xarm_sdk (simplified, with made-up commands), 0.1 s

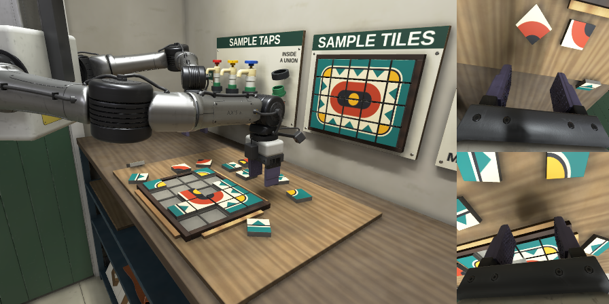R 673 -184 68, 5 1 -100, 45 -89 1, 60. L 476 66 124, 0 0 -100, -83 -56 -1, 60. Base. Camera 556 -833 352, 4 95 -32, 100 -3 2
right.set_servo_cartesian([673.3, -183.9, 68.2, 179.5, -2.7, 26.8])
right.set_gripper_position(542)
left.set_servo_cartesian([475.6, 66.2, 124.2, -179.7, 0.0, -55.6])
left.set_gripper_position(542)
base.move(0.0, 0.0, 0.0)

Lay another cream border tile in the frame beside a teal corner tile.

right.set_servo_cartesian([702.9, -142.2, 66.4, 179.2, -5.3, 20.7])
left.set_servo_cartesian([475.4, 66.2, 124.1, -179.7, 0.0, -55.6])
base.move(0.0, -0.1, 0.0)
